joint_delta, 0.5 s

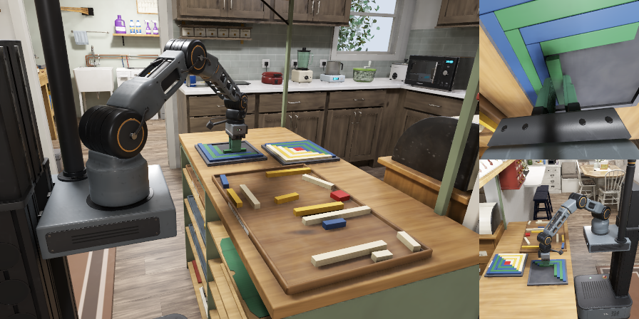R joints -40 52 73 0 55 41, 508 364 42, -1 0 -100, 2 100 0, 17. Torso joints 511. Base. Camera 103 -757 435, 33 88 -35, 94 -35 2

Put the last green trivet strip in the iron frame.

R501500512501488498515 B500500500
